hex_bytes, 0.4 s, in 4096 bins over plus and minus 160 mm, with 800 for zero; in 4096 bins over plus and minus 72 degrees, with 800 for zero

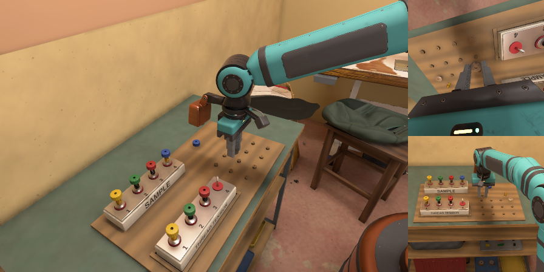R 67 451 544, 0 100 1, -56 1 -83, 25. Camera 1279, -3 59 81, 100 4 0

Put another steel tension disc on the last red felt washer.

840B717BE7F8804800FFF
